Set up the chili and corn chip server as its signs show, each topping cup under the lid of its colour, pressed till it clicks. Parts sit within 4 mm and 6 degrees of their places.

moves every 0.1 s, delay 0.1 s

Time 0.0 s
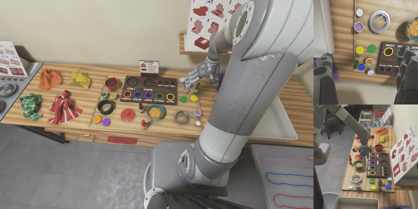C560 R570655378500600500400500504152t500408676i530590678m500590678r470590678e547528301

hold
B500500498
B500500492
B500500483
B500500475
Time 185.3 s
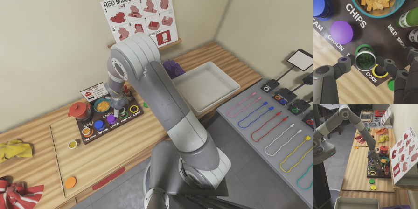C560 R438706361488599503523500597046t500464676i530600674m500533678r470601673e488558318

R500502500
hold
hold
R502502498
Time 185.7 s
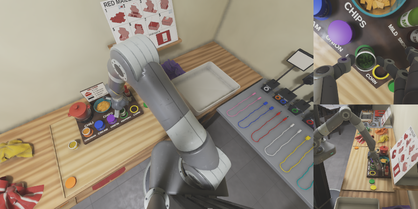C560 R438707361488599503523500597046t500464676i530600674m500533678r470601673e488558318

R502506497
R502509498
R501510500
R501510500
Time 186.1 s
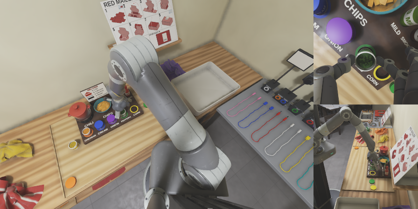C560 R439711360488599503523500597046t500464676i530600674m500533678r470601673e487560319

R500509500
R500506500
R500504500
hold
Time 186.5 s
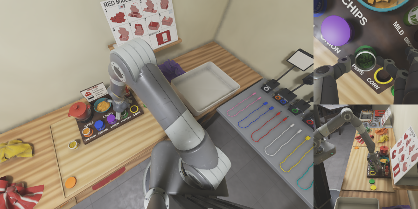C560 R439714360488599503523500597046t500464676i530600674m500533678r470601673e486562321

R501501500
hold
hold
Rt500504499m500495499
R500499499t500501500m500498500
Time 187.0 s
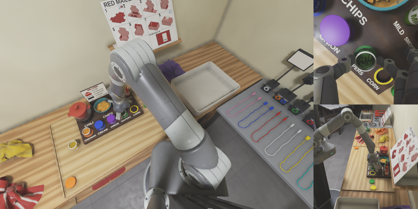C560 R439714360488599503523500597046t500464676i530600674m500533678r470601673e486562321

Rt500499500m500501500
Rt500497500m500502500
Rt500496500m500503500
Rt500495500m500504500
Rt500495500i500512493m500506500r500512493
Ri500518489r500515491
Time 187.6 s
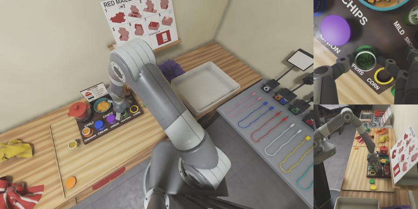C560 R439714360488599503523500597056t500459676i530602673m500538678r470602672e486562321

Ri500518488r500516490
R500497500i500514490r500513491
R500490500i500508493r500510492
R500483499t500496500i500505495m500504500
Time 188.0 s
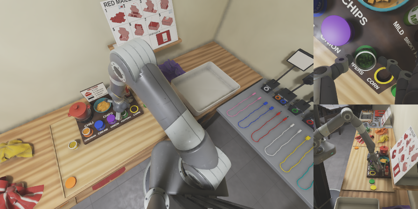C560 R439712360488599503523500597061t500457676i530622660m500541678r470622660e487561320

R499479498500499500500i500503497
R496480493500497500500m500503500r500504496
R491484485500496500500
R485490474500495500500
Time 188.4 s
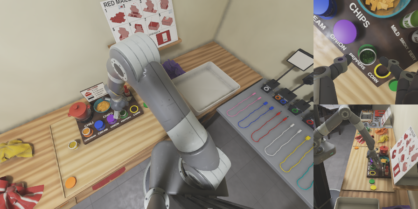C560 R437704356488599503519500598067t500454676i530625657m500544678r470621660e488555315

R479495465500494500500
R476499459500493500500
R474502456500492500500
R474504456500491500500
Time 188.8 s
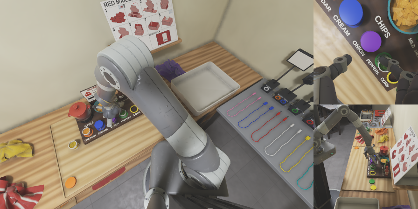C560 R426703339487599502509499600068t500453676i530625657m500544678r470621660e483553306

R474505456499491499500
R474505455499491500500
R473505455500491500500
R474505455500491500500
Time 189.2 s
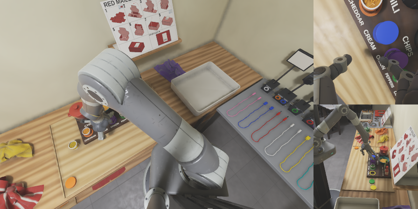C560 R414705319488599500494500600068t500453676i530625657m500544678r470621660e475555296

R474505455500491500500
R474505456500491501500
R474505455500491501500
R473505455500491500500
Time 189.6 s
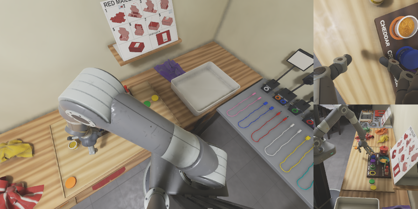C560 R402707299488599498480500598068t500453676i530625657m500544678r470621660e468559286

R474505455500491500500
R475506455500491500500
R474505455500491500500
R474505455499491501500
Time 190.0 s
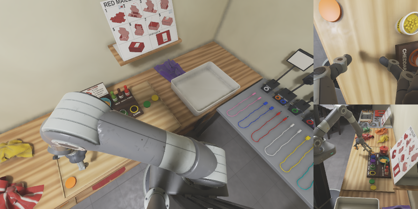C560 R390710278489599497467500594068t500453676i530625657m500544678r470621660e461565275

R474505456499491501500
R475505458500491501500
R476505459500492500500
R479506464500494500500
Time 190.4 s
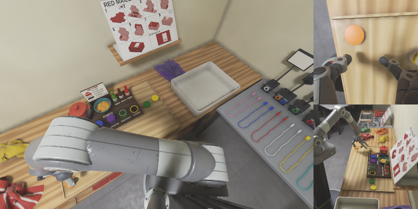C560 R379712259490599495454500589068t500453676i530625657m500544678r470621660e455573266

R483507472500495501500
R489508480500495501500
R493509488
R497507495500498500500
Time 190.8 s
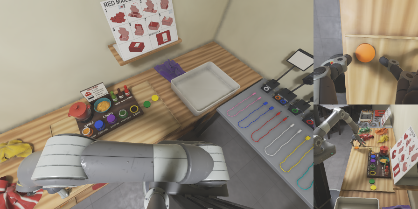C560 R373716250490599494448500586068t500453676i530625657m500544678r470621660e452580261

R499503498
R500500499499500501500
R501500500
hold
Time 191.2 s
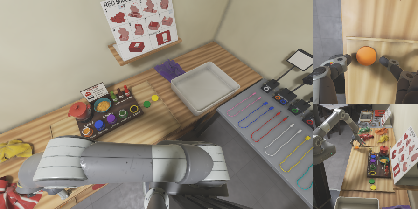C560 R373717249489599493448500585068t500453676i530625657m500544678r470621660e452581261

hold
R499503501
R498507503
R499511503
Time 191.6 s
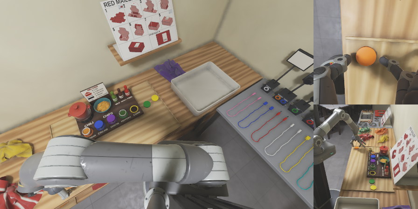C560 R372719250490599493448500585068t500453676i530625657m500544678r470621660e451582262

R500511501t500504500m500496500r500503497
R500509500t500505500m500495500
R500506500t500505500
Rt500505500m500495500r500504496
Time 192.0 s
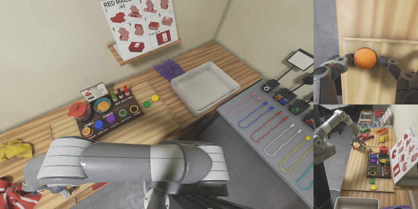C560 R372723250490599493448500585060t500457676i530625657m500541678r470620661e450585262

R501500500t500505500m500495500
Rt500505500m500495500
Rt500501500m500499500
Rt500501500i500498502m500497500r500503497
Ri500496504r500502498
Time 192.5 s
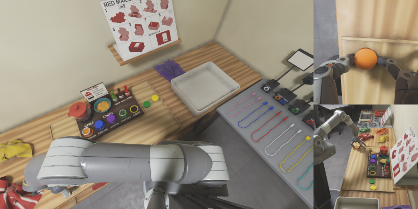C560 R372723250489599493448500585055t500460676i530624657m500538678r470620661e450585262

Rt500502499i500495505m500496499r500501499
Ri500493505
Ri500497503r500502498
hold
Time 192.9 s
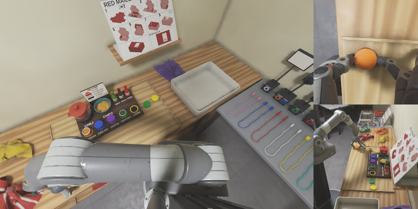C560 R372723250489599493448500585055t500460676i530618663m500538678r470617664e450585262

R500499500i500498502r500502498
R500494500500497500500i500500499
R500488502500494500500
R501483511500492500500
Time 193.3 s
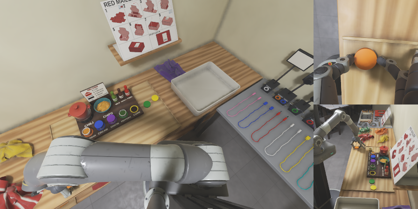C560 R372720250490599493444500583055t500460676i530616665m500538678r470614666e451583263

R502481521500490500500
R503480531500487500500
R504482540500484499500
R504485546500483499500
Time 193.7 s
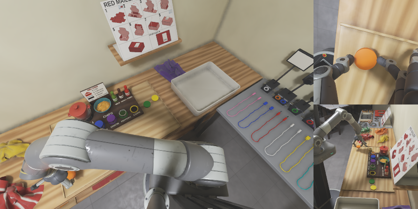C560 R374712263491599492428500570055t500460676i530614666m500538678r470614666e454578274

R505488549500484500500
R505489549500484500500
R505489550500484499500
R505490550500484499500
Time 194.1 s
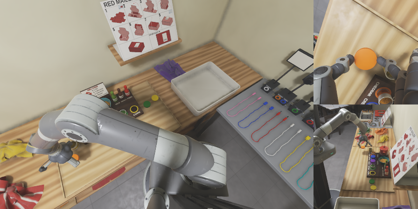C560 R376707285494599490413500549055t500460676i530614666m500538678r470614666e457577289

R504490550500483500500
R505490550500483500500
R505490549500484500500
R504492545500484500500
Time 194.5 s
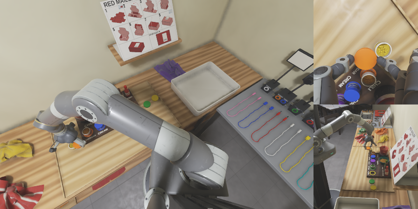C560 R378702308497599488403500525055t500460676i530614666m500538678r470614666e462579303

R503493541500484500500
R503496534500486500500
R503500527500489500500
R502503518501491500500
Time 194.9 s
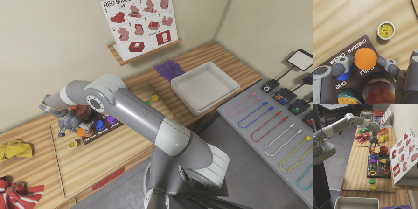C560 R380701323499599487400500503055t500460676i530614666m500538678r470614666e464584310

R501506509501494499500
R500504503500497500500
R500501501500499500500
hold
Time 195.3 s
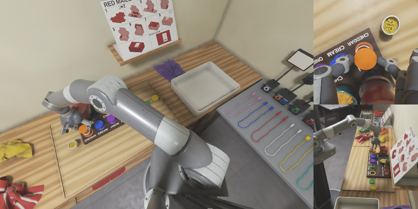C560 R380702326500599488400500497055t500460676i530614666m500538678r470614666e463586311

hold
R501503498
R503507497
R503510497
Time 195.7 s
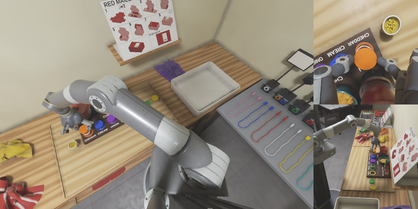C560 R380704325501599488400500497055t500460676i530614666m500538678r470614666e463586311

R501511498
R501511499
R500509500
R500507500
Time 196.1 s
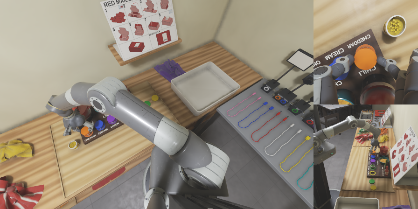C560 R381709325501599488400500497055t500460676i530614666m500538678r470614666e462589311

R500505500
R500503500
hold
hold
Rt500501500i500503498m500498500r500503498
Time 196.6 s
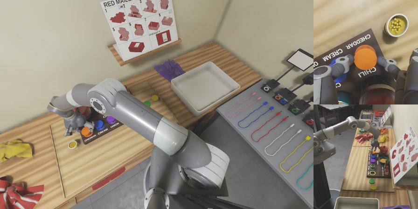C560 R381710325501599488400500497055t500460676i530614666m500537678r470614666e462590312

R501499500t500500501i500501500m500499500r500501500
Rt500498500m500502500
Rt500497500m500503500
Rt500496500m500504500
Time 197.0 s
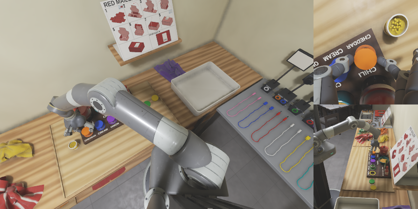C560 R381710325501599488400500497059t500458676i530614666m500540678r470614666e462590312

Rt500496500i500502499m500505500r500503498
Rt500496500i500506495r500507494
Ri500508494
R500499500i500507494r500507494
R500495500i500505496r500505495
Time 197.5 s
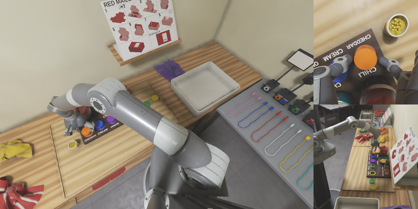C560 R381710325501599488400500497066t500454676i530620661m500544678r470620661e462590312

R500489500i500503497r500504497
R503487499502500500500
R506487499505500500500
R513490499505500500500i500504496
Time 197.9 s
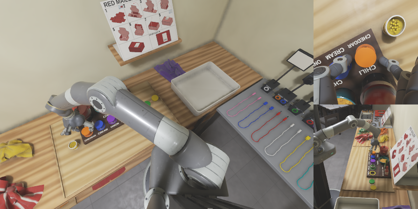C560 R382706325500600490400500497067t500454676i530621660m500544678r470625657e463584310

R520495499505500500500i500505496
R522500501505500500500
R518504500505500500500
R511508499503500500500i500501499
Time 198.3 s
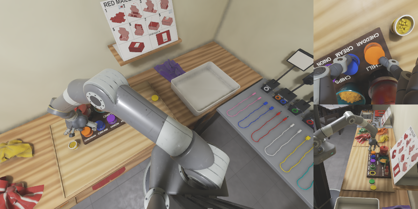C560 R390704325500600498400500497067t500453676i530624657m500544678r470624657e466575308

R505510499
R502509501
R500506501
R501507500
